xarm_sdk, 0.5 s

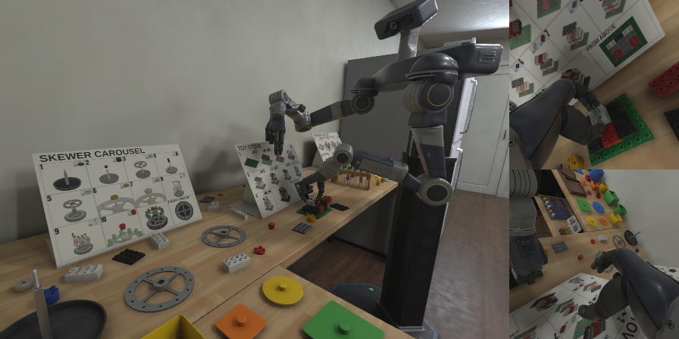R 501 -5 246, 0 0 -100, 17 99 0, 71, tips 15 4 124, 23 89 125, 6 90 125, -10 40 66, -22 39 60. L 362 32 46, 1 -2 -100, -74 68 -2, 26, tips 15 -26 124, 24 -67 125, 6 -67 125, -10 -42 56, -22 -42 51. Base. Camera 634 961 373, -4 -98 -21, -100 3 2
right.set_servo_cartesian([500.9, -4.5, 245.6, -179.9, 0.0, 170.3])
right.set_gripper_position(625)
right.move_thumb(14.7, 3.9, 124.4)
right.move_index(23.4, 89.1, 125.4)
right.move_middle(6.1, 89.8, 125.5)
right.move_ring(-10.2, 40.2, 65.8)
right.move_little(-21.6, 39.3, 59.5)
left.set_servo_cartesian([361.8, 31.8, 45.7, -179.1, -0.5, -132.6])
left.set_gripper_position(233)
left.move_thumb(15.2, -25.5, 124.0)
left.move_index(23.7, -66.7, 125.4)
left.move_middle(6.5, -66.9, 124.9)
left.move_ring(-10.4, -42.4, 56.1)
left.move_little(-21.9, -41.7, 51.0)
base.move(0.0, 0.0, 0.0)

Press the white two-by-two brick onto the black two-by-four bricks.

right.set_servo_cartesian([500.4, -4.5, 246.2, -179.9, 0.1, 170.3])
right.move_thumb(14.8, 4.0, 124.4)
right.move_index(23.3, 88.9, 125.4)
right.move_middle(6.1, 89.6, 125.5)
right.move_ring(-10.3, 40.1, 65.6)
right.move_little(-21.4, 39.3, 59.7)
left.set_servo_cartesian([361.4, 31.9, 45.1, -179.1, -0.5, -132.6])
left.set_gripper_position(341)
left.move_thumb(15.1, -19.3, 124.0)
left.move_index(23.0, -74.2, 125.6)
left.move_middle(6.4, -74.3, 125.1)
left.move_ring(-10.4, -42.4, 59.1)
left.move_little(-21.9, -39.7, 54.9)
base.move(0.1, -0.1, 0.0)
